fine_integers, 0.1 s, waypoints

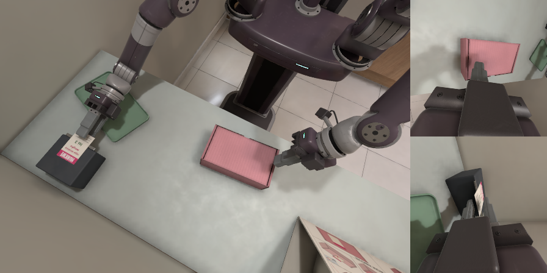R 663 -407 928, 98 2 -17, 17 1 98, 24. L 481 117 981, 28 -38 -88, -2 -92 39, 0. Base. Camera 706 -29 1488, -35 -11 -93, -47 88 7
66276,-40727,92787,13247,13506,11298,2400,48056,11716,98098,27105,549,3948,0,0,0,0

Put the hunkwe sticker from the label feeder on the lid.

66341,-40703,92913,13249,13487,11279,2400,48024,11740,98107,27102,547,3944,22,9,-3,-1
